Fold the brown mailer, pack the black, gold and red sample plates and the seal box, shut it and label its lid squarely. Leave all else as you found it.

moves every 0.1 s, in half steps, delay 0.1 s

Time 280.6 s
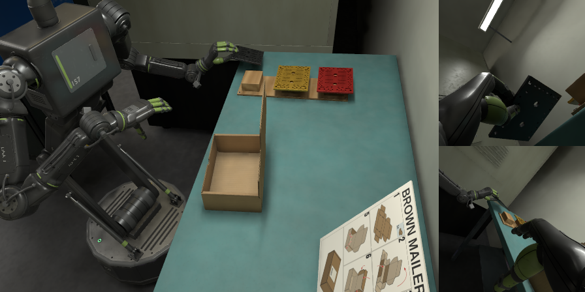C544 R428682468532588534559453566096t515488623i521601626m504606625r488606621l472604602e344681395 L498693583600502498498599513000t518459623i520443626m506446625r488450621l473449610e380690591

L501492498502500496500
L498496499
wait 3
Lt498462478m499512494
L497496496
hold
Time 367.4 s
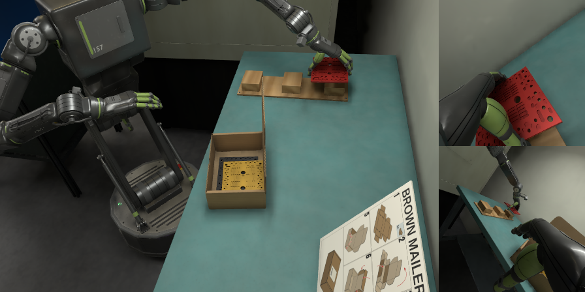C544 R422673465543588520579453539096t515488623i521601626m504606625r488606621l472604602e311661441 L579688523507599492403509523096t515521618i521385618m504387620r488385616l472393600e505621591

L407472483t499486505
L403472481500498500500m500504500
L404474479r500501500
L405478477501496503500t499487504i500513504r500499500
L405480477t499488504i500512504m500503500
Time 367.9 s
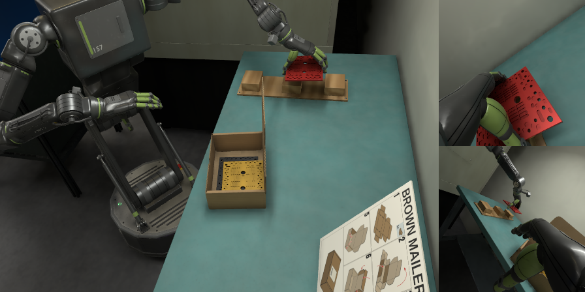C544 R422672465543588520579453539096t515488623i521601626m504606625r488606621l472604602e312662441 L555681518508599492403510520096t515522618i520385618m504387620r488385615l472394601e502619599

L404482475502498501500t499489503i500511504
L404486472502498501500t499488504i500513505m500504501r500502501
L405490470t499486505i500515505m500505501r500503501e515496469
L404492467501498503500t499483506i500517506m500507501l499501501
L405490466t499480506i499521507m500511503r500503501l499504502
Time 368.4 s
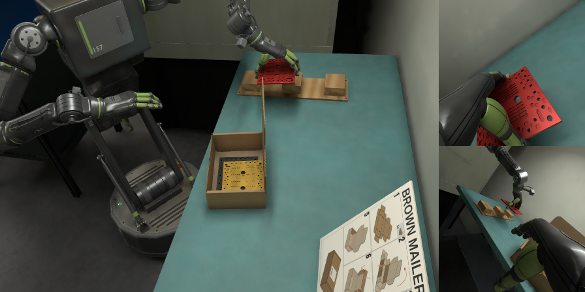C544 R422673465543588520579453539096t515488623i521601626m504606625r488606621l472604602e312662441 L530677511508599492402509517096t515521618i521384617m504387620r488384616l472394601e503619595

L405492466502498501500t499477505i499520507m500510503r500502501l500506504
L407494465502498501500t499480505i500517506m500508502
L412494461502498501500t499484505i500515506m500507502l501502501e517504411
L419494453501498503500t499487504i500515506r500503501l501500500e514504405
L425496445501498503500t498488504i500514506l500498499e506508394
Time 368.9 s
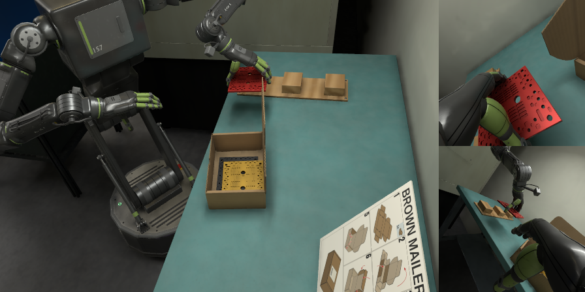C544 R422673465543588520579453539096t515488623i521601626m504606625r488606621l472604602e312662441 L506676501508599493402509515096t516520618i521384618m504387621r488385616l472398604e508620578

L435498436500496500500t498490503i500512505m500504501l499496498e500510388
L443498430500496500500t498494502i500510504m500503500l500496498e491508388
L449498422t498496501i500508504m500502500r500501501e484506393
L456498419500498500500t498499500r500500501e477482393
L465500419500496500500t498500499i500507503m500502500e473462400
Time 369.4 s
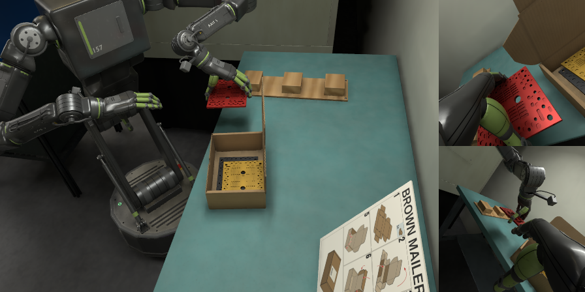C544 R422672465543588520579453539096t515488623i521601626m504606625r488606621l472604602e312661441 L489676483508599493401509512096t516520619i521382618m504386621r488384616l472395602e507623548

L475500418t499500499m500501500e469474415
L483504420500498500500t499500499e467496427
L490506423500498500500t499499501m500502501r500503501e467504436
L499506424t499494503i500508504m500504501
L503510424500498500500t501484506i500510504m500506501l499493495
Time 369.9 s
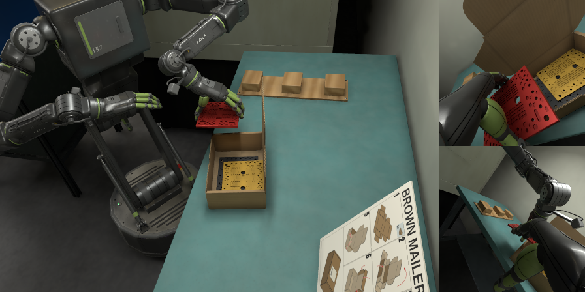C544 R422672465543588520579453539096t515488623i521601626m504606625r488606621l472604602e312661441 L483678460508599494401509509096t515522617i521387620m504386621r488385617l472395602e499618525

L505514425498496499500t501481506i500509503m500505501r500502501
L507516426t501505498i501495498m500496499r500498500l500496497
L509514425498498499500l500497497
L507508438r500498499
L503504470
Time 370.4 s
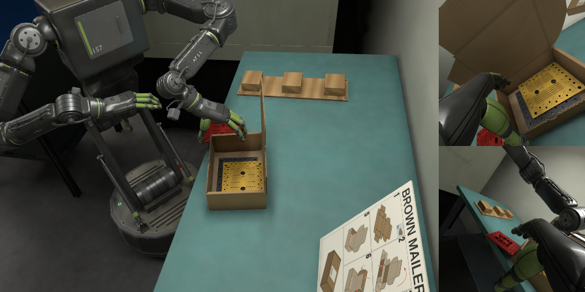C544 R422673465543588520579453539096t515488623i521601626m504606625r488606621l472604602e312662441 L484681439509599494401509506096t515516620i521389621m504387621r488385618l473392599e488622511

hold
Ll499496497
L501498503500500500500
L497494510t500503499i500493495m500493495r500493495l500494495
L489482537t501512493i500484487m500487489r500487490l497486487
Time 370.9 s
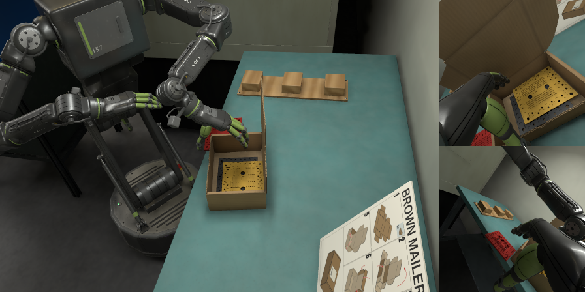C544 R422672465543588520579453539096t515488623i521601626m504606625r488606621l472604602e312662441 L485682434509599494401509506096t515520618i521386620m504386621r488385617l473390598e485623508

L485474572501500503500t500515489r500489491
L492490598503500511500t499511490m500491492r500491493
L502512613507498516500t500504495r500495496l499496495e555502574
L505528615509498516500t500502497m500497498l499497496
L505536603507498516500t500501499
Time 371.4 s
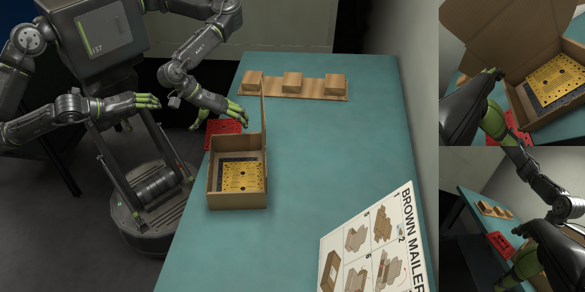C544 R422672465543588520579453539096t515488623i521601626m504606625r488606621l472604602e312662441 L482681454503600496400503506096t515536607i521371607m504371609r488370606l470377586e496622521

L503552582506500510500
L502564563504500505500
L500572550e509530530
L500568541
L501540523
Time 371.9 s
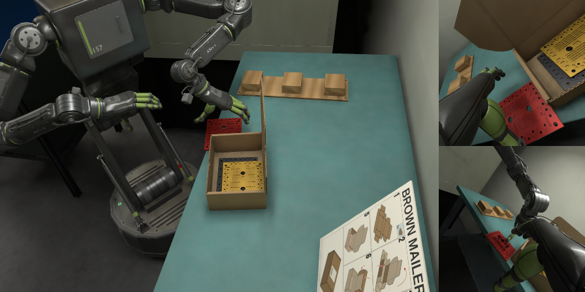C544 R422673465543588520579453539096t515488623i521601626m504606625r488606621l472604602e312662441 L483696474495600500400495505096t515536606i521370607m504370608r488369605l470376585e503629536

hold
L499498502499500502500
hold
hold
hold
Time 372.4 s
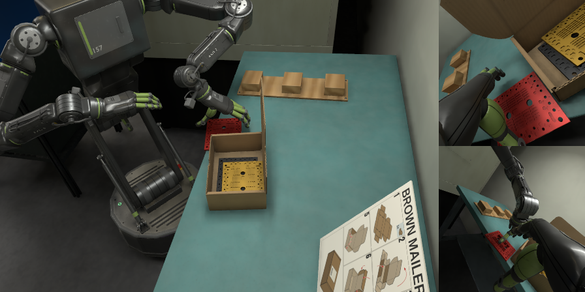C544 R422673465543588520579453539096t515488623i521601626m504606625r488606621l472604602e312662441 L483701477494600500400494505096t515536606i521370607m504370608r488369605l470376585e503632538

hold
L501498503
L501500503
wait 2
L499502502
L496520503500498500500
L495540502
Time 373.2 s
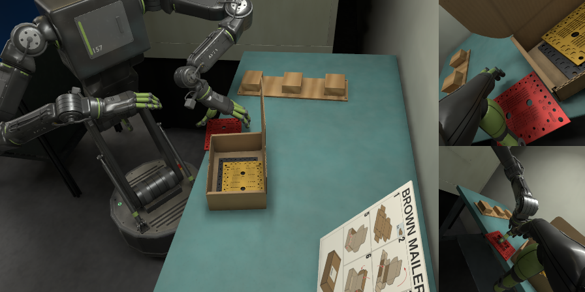C544 R422673465543588520579453539096t515488623i521601626m504606625r488606621l472604602e312662441 L483702477494600500400494505096t515536606i521370607m504370608r488369605l470376585e503632538

L495542502500498500500
L494530503
L489516503
L482506504
L477502504
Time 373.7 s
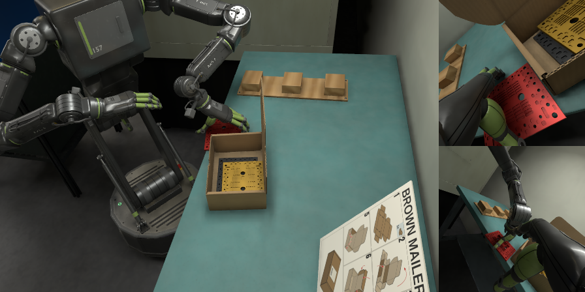C544 R422673465543588520579453539096t515488623i521601626m504606625r488606621l472604602e312662441 L481710477495600500400495504096t515536606i521370607m504367606r488369605l470376585e501637537

L476500503m500504503
L476500503
L477498504m500505504e495498488
L488478505
L502454508m500506503
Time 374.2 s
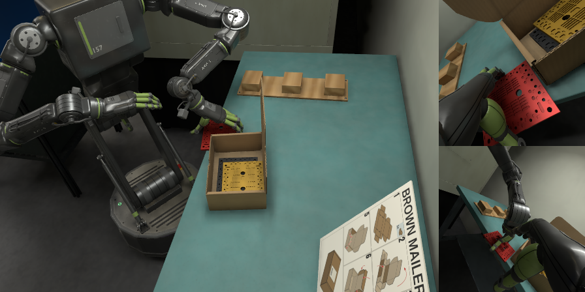C544 R422673465543588520579453539096t515488623i521601626m504606625r488606621l472604602e312662441 L476710477495600500400495504096t515536606i521370606m504368608r488369605l470376585e500638534

L513432521m500502501
L518424537m500499499
L534430551500504500500m500498498e529452559
L552440559501506498500e531452581
L570456568500510496500m500499499e525460603
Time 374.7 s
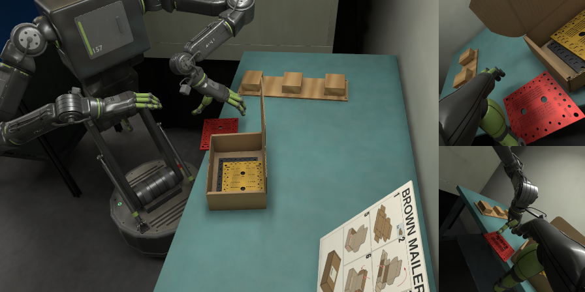C544 R422673465543588520579453539096t515488623i521601626m504606625r488606621l472604602e312662441 L482693486495600500400495506096t515536606i521370607m504371608r488369605l470376585e505629543

L587470573500514496500e520464630
L594476577499516497500
L594476577499516497500
L594476577498516495500
L588478572498514495500
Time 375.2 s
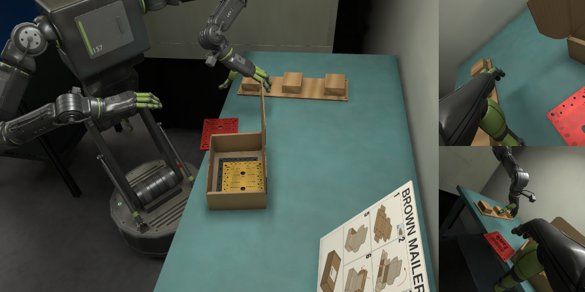C544 R422673465543588520579453539096t515488623i521601626m504606625r488606621l472604602e312662441 L506685506498600500402498519096t515536606i521370607m504370608r488369605l470376585e508620578

L554486543500508496500
L517492514
hold
L496498498
L497498501500500500500
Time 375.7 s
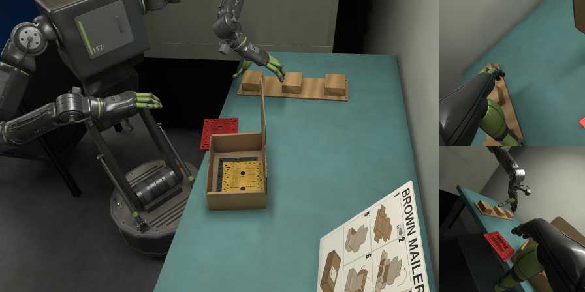C544 R422673465543588520579453539096t515488623i521601626m504606625r488606621l472604602e312662441 L516683514500600500403500524096t515536606i521370607m504370608r488369605l470376585e504619595

hold
R507510508493504492500t500511501i500491500m500488500r500488500l501491505
R527534517484508480500
R541550525477512471500t500514500i500491499m500488500r500488500l501491504
R545554530473514469500t500512500i500492499m500488500r500488500l500492503
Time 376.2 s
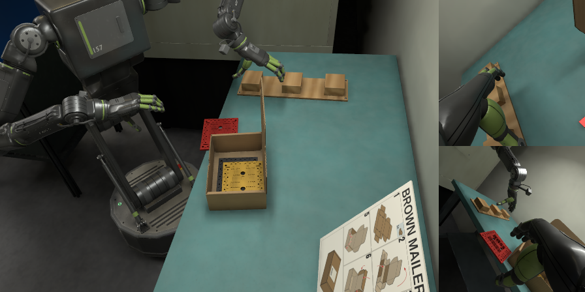C544 R427678467552585511576449540081t515498624i521593626m504596625r488595622l472596606e312665443 L516683514500600500403500524096t515536606i521370607m504370608r488369605l470376585e504619595

R544552529477514467500t500513500i500489500m500488500r500488500l500491502
R540550527484514466500t500514500i500487500m500488500r500488500l500485501 L497498501
R536548522492514468500t500506500i500493500r500494500l500491501
R534546521500512468500t501511500i500495500m500497500r500495500l500495500
R532542517509512466500t500502500i500496500m500496500r500496500l500498500
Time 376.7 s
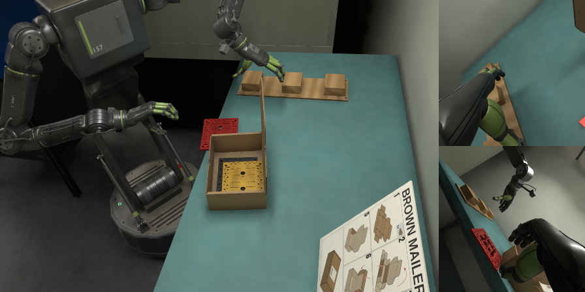C544 R439691473574566492564433539049t515515624i521579625m504580625r488580622l472580609e314680460 L516683514500600500403500524096t515536606i521370607m504370608r488369605l470376585e504619595

R529540514518510464500t500502500i500497500m500496500
R525538512522510464500t501514497i500491498m500494499
R525536509524510465500t499500500i500499500m500499500
R525534514524508465500t500497500
R525534516524508465500t499493501i500504501
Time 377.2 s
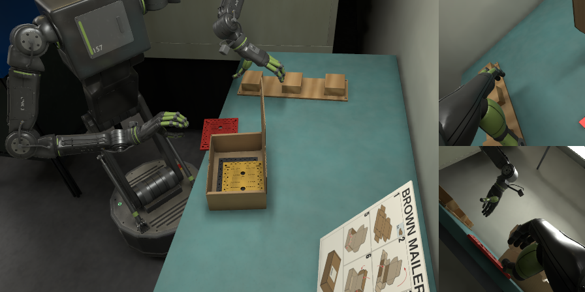C544 R448702476591540493541411520035t515524623i521572625m504575625r488576622l472578609e324680455 L516683514500600500403500524096t515536606i521370607m504370608r488369605l470376585e504619595

R525534516524508465500
R528536515524508465500
R522528510520506472500m500499500
R509512505
hold
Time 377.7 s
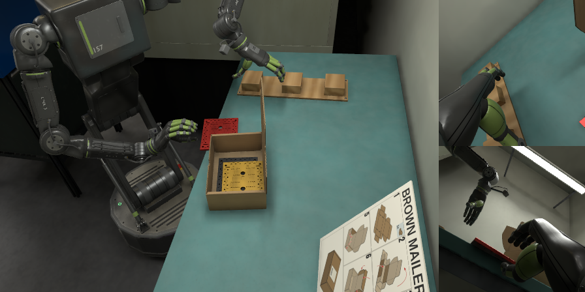C544 R456710480599514493514401499041t515519624i521575625m504575625r488576622l472578609e343689466 L516683514500600500403500524096t515536606i521370607m504370608r488369605l470376585e504619595

hold
hold
hold
R518500501t500504500i500495500m500495500r500495500l500495500
R535500499
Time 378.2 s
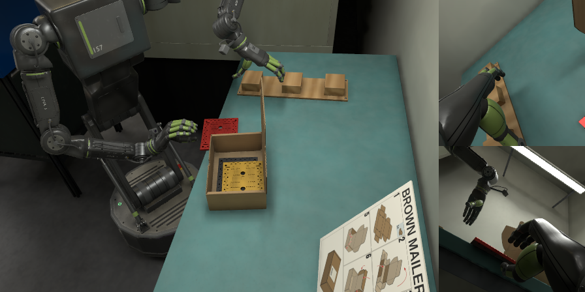C544 R456710480599514492514401499041t515519624i521575625m504575625r488576622l472578609e343689466 L516683514500600500403500524096t515536606i521370607m504370608r488369605l470376585e504619594

R540500497t500504500i500495500m500495500r500495500l500495500
R534500496t500500501i500499500m500501500l500497500
R527500497t501510498i500495499m500498499
R519498499t500502500i500499500m500499500
R509496500t501511498i500494499m500496500
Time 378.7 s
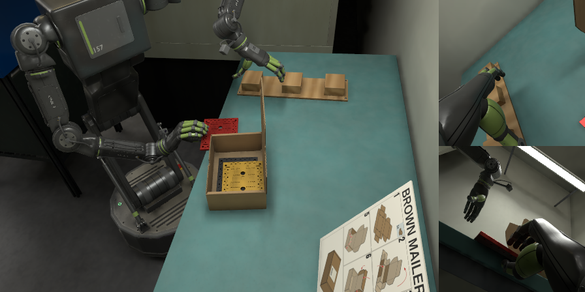C544 R466711479599514492514401499027t515527624i521567625m504569625r488570622l472572609e352690468 L516683514500600500403500524096t515536606i521370607m504370608r488369605l470376585e504619595

R503498499t499497501i500502501m500500501
hold
R497498501
Rt500498500i500501500
hold
hold
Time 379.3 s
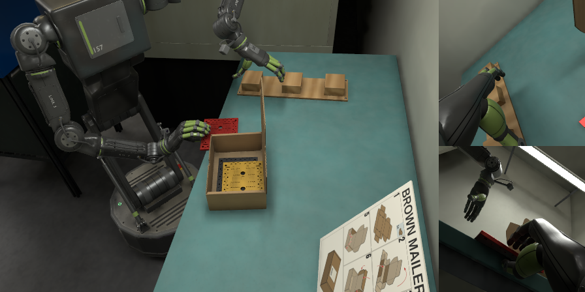C544 R467711479599514492514401499029t515525624i521569626m504569626r488570622l472571609e354690469 L516683514500600500403500524096t515536606i521370607m504370608r488369605l470376585e504619594

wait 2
Rt500504500i500494500m500494500r500495500l500495500
hold
Rt500504500i500494499m500494499r500495500l500495500
Rt500504500i500494499m500494499r500495500l500495500
Ri500495500m500495500r500495500l500495500
Rt500503500m500496500r500495500l500495500
